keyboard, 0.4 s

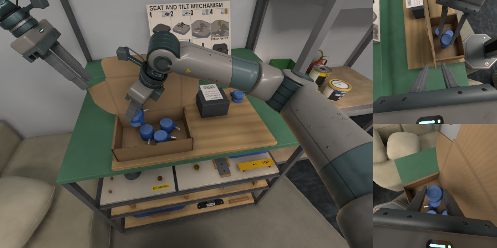R -175 392 428, -48 86 18, 35 0 94, 52. L -316 298 467, 42 91 8, 18 0 -98, 39. Base. Camera 550, 0 73 69, 100 0 0

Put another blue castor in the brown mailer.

R> a18 f1 s2 q3 x12
